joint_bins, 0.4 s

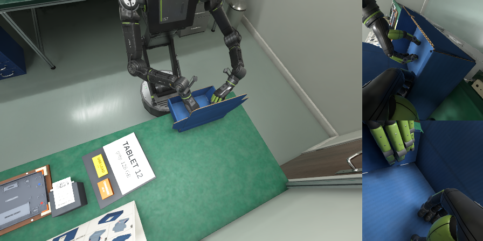R joints 40 12 -43 83 26 -72 16, 552 -30 819, -4 -1 -100, 90 44 -4, 32, tips 15 24 125, 21 70 126, 4 70 125, -12 71 122, -28 72 109. L joints 38 32 -37 82 73 -60 -79, 569 153 837, 48 -3 -88, 1 100 -3, 56, tips 16 -16 125, 21 -89 125, 4 -85 126, -12 -77 122, -28 -90 109. Torso joints 430. Base. Camera 918 -348 1740, -32 23 -92, 37 92 10

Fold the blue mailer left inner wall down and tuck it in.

128 128 128 128 128 128 128 103 128 128 128 128 128 128 128 128 128 128 128 128 128 128 128 128 127 127 127 123 132 128 135 127 126 128 128 128 128 128 128 128 128 126 128 128 128 128 128 128 128 128
